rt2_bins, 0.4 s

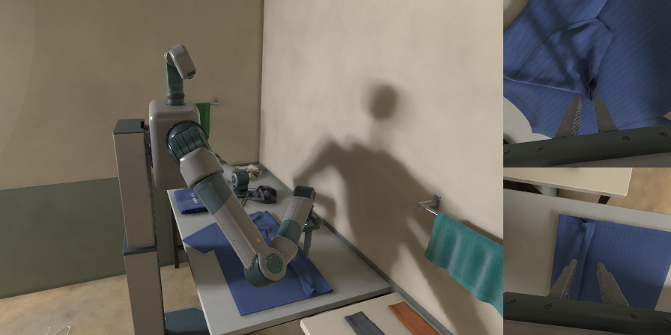R 477 -257 120, 1 -1 -100, -100 -7 -1, 43. L 340 150 37, 0 1 -100, -47 -88 -1, 26. Base. Camera -20 -1238 900, 27 89 -36, 96 -28 2

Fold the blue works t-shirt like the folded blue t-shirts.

0 103 91 121 129 128 127 177 114 124 145 128 128 108 196 128 128 128
